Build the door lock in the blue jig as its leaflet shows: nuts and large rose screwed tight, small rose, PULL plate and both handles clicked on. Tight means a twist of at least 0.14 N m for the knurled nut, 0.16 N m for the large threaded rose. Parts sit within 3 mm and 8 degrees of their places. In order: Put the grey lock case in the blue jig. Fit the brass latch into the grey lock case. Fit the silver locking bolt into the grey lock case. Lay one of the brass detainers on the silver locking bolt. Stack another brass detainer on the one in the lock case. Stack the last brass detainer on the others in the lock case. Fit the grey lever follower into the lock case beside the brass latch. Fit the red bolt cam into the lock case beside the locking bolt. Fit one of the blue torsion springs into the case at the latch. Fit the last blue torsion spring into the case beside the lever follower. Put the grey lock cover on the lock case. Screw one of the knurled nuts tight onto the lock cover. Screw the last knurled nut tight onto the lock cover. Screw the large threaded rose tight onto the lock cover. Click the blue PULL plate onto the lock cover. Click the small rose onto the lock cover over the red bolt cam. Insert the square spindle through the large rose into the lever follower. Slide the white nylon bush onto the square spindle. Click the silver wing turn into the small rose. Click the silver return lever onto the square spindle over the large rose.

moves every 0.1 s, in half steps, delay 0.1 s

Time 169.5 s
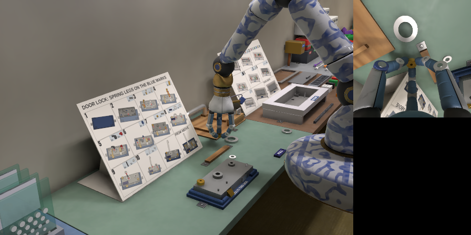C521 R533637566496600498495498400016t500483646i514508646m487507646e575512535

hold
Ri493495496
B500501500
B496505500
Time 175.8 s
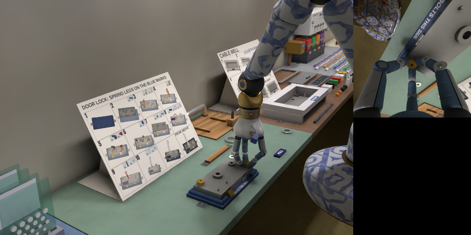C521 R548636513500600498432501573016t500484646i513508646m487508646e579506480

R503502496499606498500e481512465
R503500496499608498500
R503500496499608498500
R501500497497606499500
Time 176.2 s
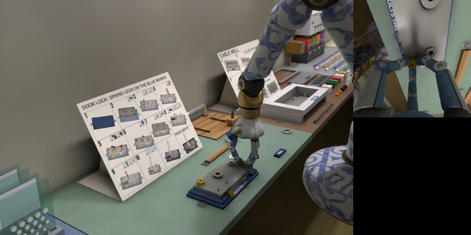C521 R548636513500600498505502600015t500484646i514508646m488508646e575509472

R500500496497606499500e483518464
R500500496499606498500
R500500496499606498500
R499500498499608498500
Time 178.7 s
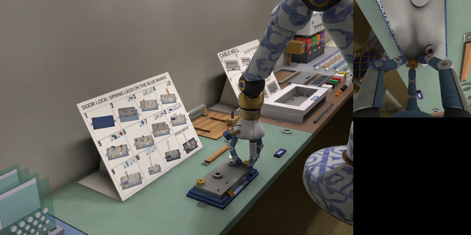C521 R548636513500600500471500596030t500477646i520511646m481511646e576508473

R500500500500394500500m499500501
R500498500500396500500
R500500500500396500500
R500500500499396498500
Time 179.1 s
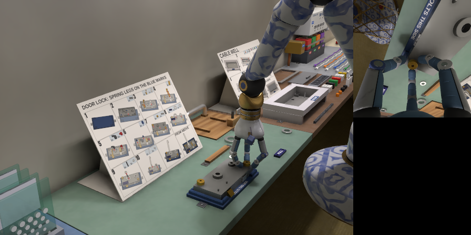C521 R548636513499600500411499545031t500477646i520511646m479511647e580505481

R501500502501396497500
R500498500500394500500
R500498500500394500500e512496523
R500500500500396500500
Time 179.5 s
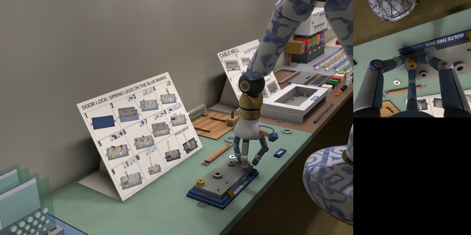C521 R548636513500600500405500468031t500477646i520511646m479511647e582504487

R500500500500394500500
R501500502500394500500
R502500499500396500500
R499500498500396500500
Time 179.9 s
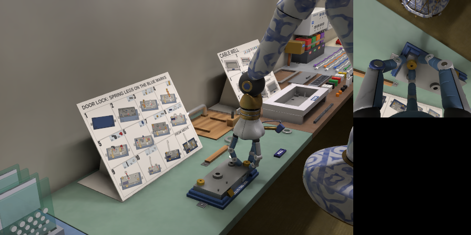C521 R548636513500600500457500410031t500477646i520511646m479511647e585504493

R500500500500396500500
R501500502500396500500e508500519
R500500500500394500500
R499500498502396499500
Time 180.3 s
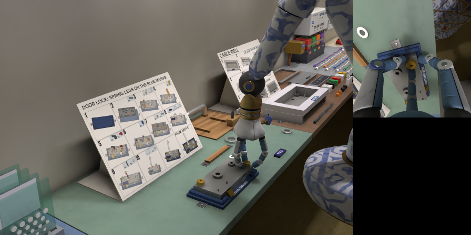C521 R548636513500600500544500410031t500477646i520511646m479511647e587504498

R500500500500404500500
R500498500500440500500
R501498502500478500500
R502500499
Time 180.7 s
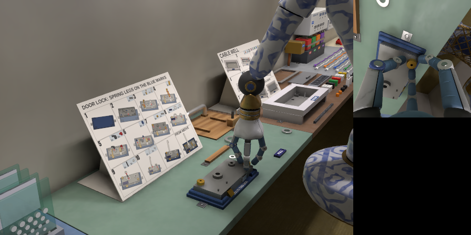C521 R548636513500600500574500433031t500477646i520511646m479511647e588504501

hold
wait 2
Rt500504501i496498501m505498500
hold
Rt500504500i496498500m505497499
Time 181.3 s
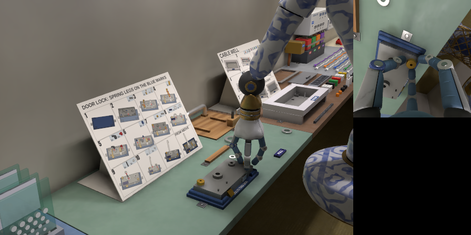C521 R548636513500600500573500432025t500480647i518510647m483510647e588504501

Rt500506500i494497500m505497500
Rt500501500i494497500m505497500
Rm504498500
Rt500504498i497498498m503498498
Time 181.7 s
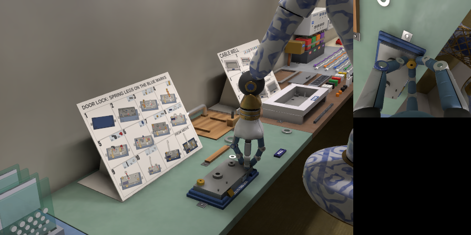C521 R548636513500600500573500432018t500481647i514508648m486508648e588504501

Rt500510496i492496495m508496495
Rt500514494i487493492m512493492
Rt500514494i486492492m513492492
R500498500500506500500
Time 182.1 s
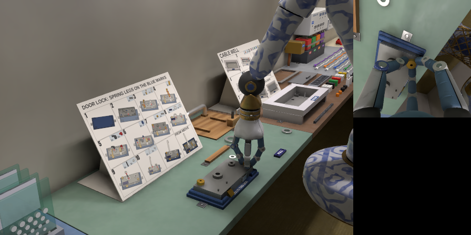C521 R548636513500600500573500432015t500483647i513508646m488508646e588504501

R501496502500520500500t500512494
R501496502500546500500m512491493
R501496502500576500500
R500496500500596500500
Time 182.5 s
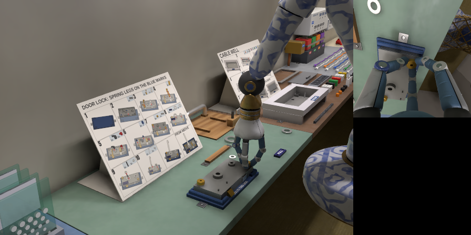C521 R548636513500600500547500412015t500483647i513508646m487508646e587504499

R500496500500604500500
R501496502500602500500
R503496501500602500500e490498469
R502496499500604500500t500512495i488490492m513490492
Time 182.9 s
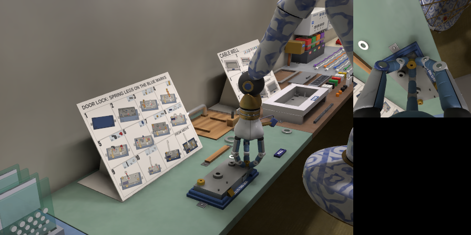C521 R548636513500600500462500408015t500483647i512508646m487508647e585504494

R502496499500602500500
R503496501500604500500
R503496501500602500500
R504496498500602500500
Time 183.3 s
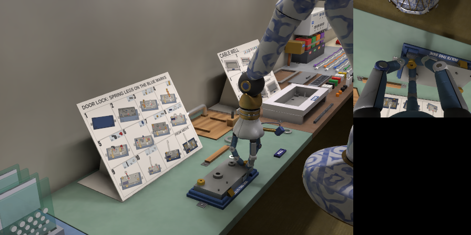C521 R548636513500600500408500461015t500483647i513508647m487508647e583504488

R504496498500604500500
R504496498500604500500
R504496498500604500500e486506466
R504496498498602501500m513488491
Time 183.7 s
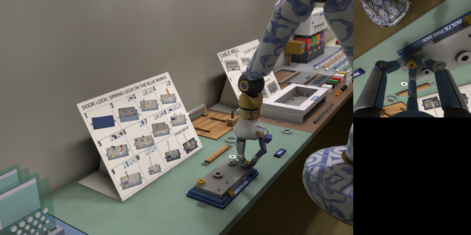C521 R548636513500600500407500537015t500484647i513508647m487509647e580505482

R504496498498604501500
R504496498500604500500
R503496496500602500500
R503496496500602500500e486512462
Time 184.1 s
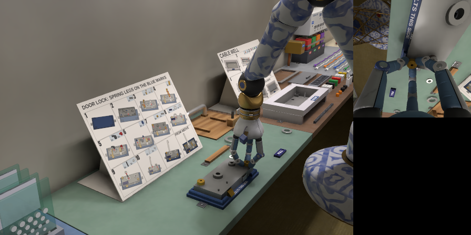C521 R548636513500600500452500588015t500484647i513508647m487509647e577507476

R504496498500602500500
R503496496500602500500
R503498496498604501500m511488492
R501498497498602501500e484518461
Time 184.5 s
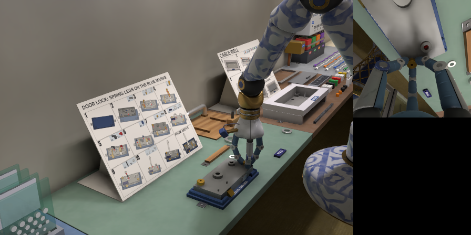C521 R548636513500600500527500596015t500484647i514508647m488508646e574510469

R502496499500604500500
R501498497500602500500
R502498499500602500500
R502498499500602500500
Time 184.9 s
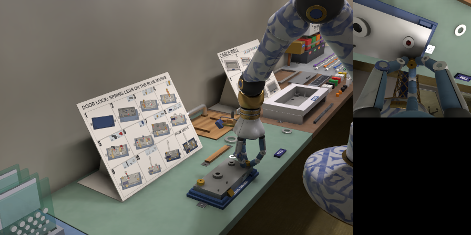C521 R548636513500600500587500549015t500483647i514507647m488508646e570515461

R500498500500604500500e484528461
R500496500500580500500
R500496500500538500500
hold
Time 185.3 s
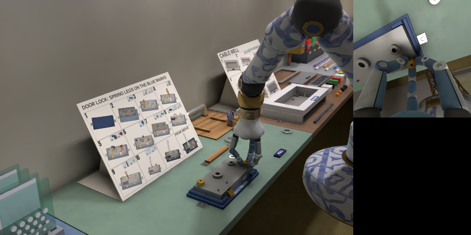C521 R548636513500600500600500495015t500483647i513507646m487508646e568519455

R500498500
hold
Rt500506497i493495496m506494496
Rt500499500i499500500m501500500
Ri501500500m499500500
Rt500499500i501501500m499501500
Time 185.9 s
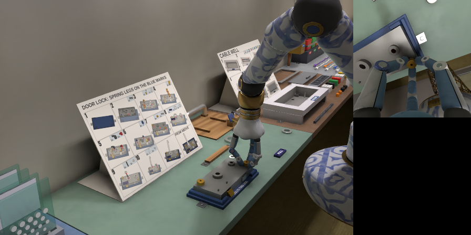C521 R548636513500600500600500496018t500481647i514508647m487508647e568519455

Rt500498499i502501499m498501499
Rt500497499i502501499m497501499
Rt500495500i505503500m494503500
Rt500497500
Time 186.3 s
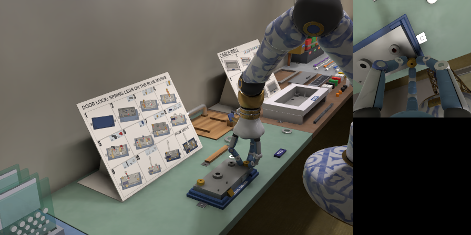C521 R548636513500600500600500496023t500479647i516509646m484509646e568519455

Ri503502500
hold
R500500500500478500500
R500500500500434500500
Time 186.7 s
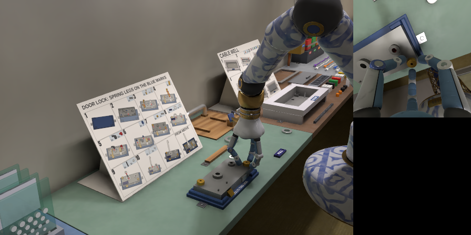C521 R548636513500600500600500502031t500477647i520512646m480512647e568519456

R500500500500404500500
R501498502502396499500e516476530
R500498500502396499500
R500500500500394500500
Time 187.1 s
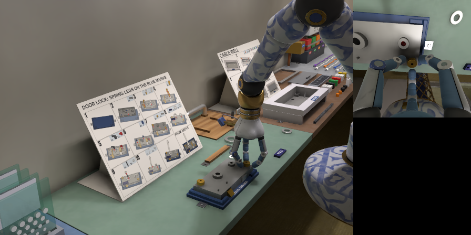C521 R548636513500600501571500570031t500477647i520512646m480512647e572513463

R501500502500394500500
R501498502500394500500e515482533
R502498499499394498500
R502500499499396498500
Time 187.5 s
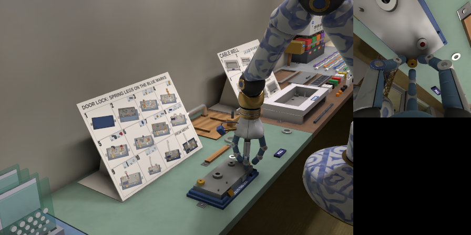C521 R548636513500600500509500600031t500477647i520512646m480512647e575509470

R500500500500396500500
R500500500500396500500
R500498500500396500500
R500498500500396500500
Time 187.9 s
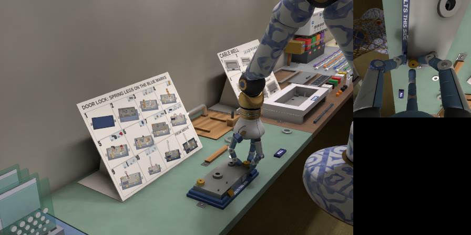C521 R548636513500600500428500570031t500477647i520512646m480512647e579506478

R500500500500394500500
R500500500499396498500e508496523
R500500500499396498500
R500500500500396500500
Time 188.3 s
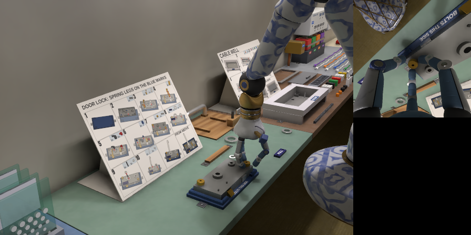C521 R548636513500600500400500497031t500477647i520512646m480512647e581505484

R501500502500396500500
R500498500500396500500
R499498498500396500500
R500500500500396500500
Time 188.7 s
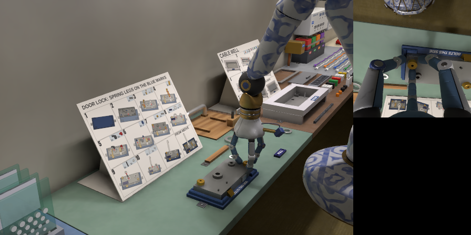C521 R548636513500600500426500433031t500477647i520512646m480512647e584504491

R501500502500396500500
R500500500500394500500e509498518
R500500500500394500500
R500500500500396500500
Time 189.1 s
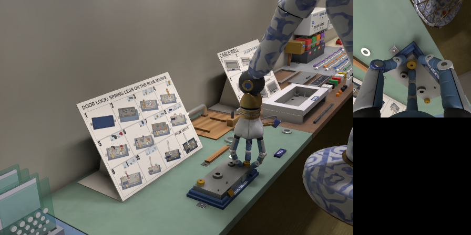C521 R548636513500600500495500400031t500477647i520512646m480512647e586503495

R500500500500394500500
R502500499500394500500
R500498500500420500500
R500498500501462502500
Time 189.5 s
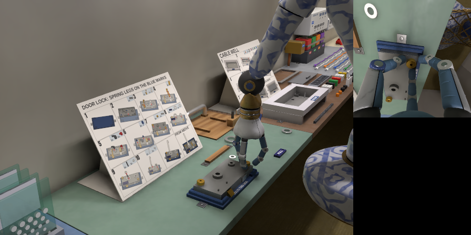C521 R548636513500600500567500426031t500477647i520512646m480512647e589504501

R500500500501490502500
hold
hold
Rt500505500i496498500m504497500
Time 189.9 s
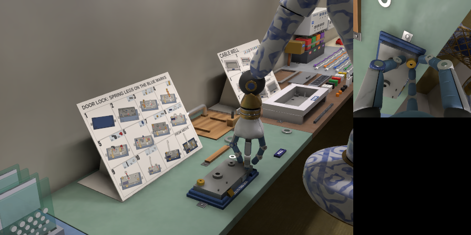C521 R548636513500600500574501432031t500477647i520512646m480512647e589504501

hold
Rt500505500i496498500m504497500
Rt500505500i496497500m505497500
Rt500501500i496497500m505498500
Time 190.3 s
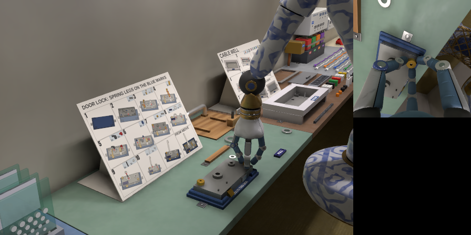C521 R548636513500600500573501432019t500482647i515509647m485508647e589503501

Ri496497500m505497500
Ri495497500m500500499
Rt500507498i495498498m505497497
Rt500511495i491495494m511494494
hold
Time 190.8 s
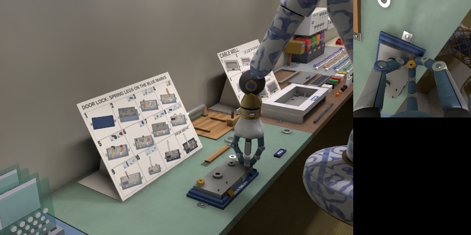C521 R548636513500600500573501432016t500482647i513508647m486508647e589503501

R500500500500508500500t500509496
R500498500500520500500
R500498500500544500500
R500498500500576500500
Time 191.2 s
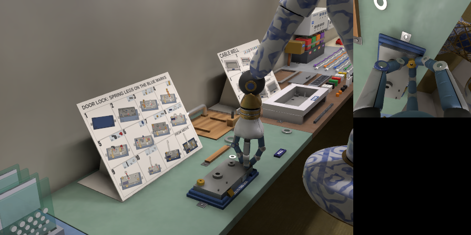C521 R548636513500600500560500420016t500483647i513507646m487509647e588503500

R500498500500596500500t500509496i491495495m509492494
R500498500500602500500t500510495i489494494m511491493
R503498501500604500500t500511495i488493493m512490493e487500471
R503498501500604500500t500512495i487492493m513490492
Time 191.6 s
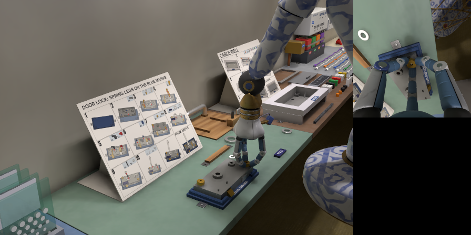C521 R548636513500600500490500401016t500483646i513508646m487509646e586503494

R500498500498602501500
R500498500498602501500m513489492
R501498502500604500500
R502498499500602500500
